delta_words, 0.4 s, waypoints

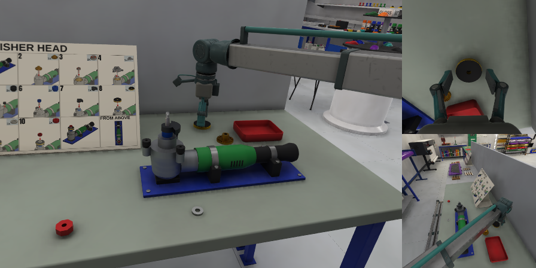R 30 371 884, 0 100 0, 13 0 99, 70. Base. Camera 403, 3 44 90, 100 -7 0

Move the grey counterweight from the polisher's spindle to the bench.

R left 6 up 147 near 27 cw 4 close 15 B500500500
